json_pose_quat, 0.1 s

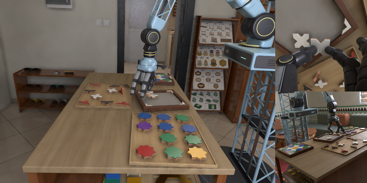R 632 82 85, 1 0 -100, 55 83 1, 18, tips 0 -22 175, 30 94 176, 0 19 178, -30 96 176. Base. Camera 680 1173 466, 0 -94 -34, -100 -2 4
{"arm": {"position": [0.632, 0.082, 0.085], "rotation": [0.002, 0.288, 0.958, 0.003], "gripper": 0.018, "thumb": [0.000, -0.022, 0.175], "index": [0.030, 0.094, 0.176], "middle": [0.000, 0.019, 0.178], "ring": [-0.030, 0.096, 0.176]}, "base": [0.000, 0.000, 0.000]}

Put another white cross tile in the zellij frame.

{"arm": {"position": [0.595, 0.097, 0.077], "rotation": [-0.003, 0.283, 0.959, 0.001], "gripper": 0.004, "thumb": [0.000, -0.010, 0.170], "index": [0.030, 0.094, 0.177], "middle": [0.000, -0.001, 0.169], "ring": [-0.030, 0.095, 0.176]}}
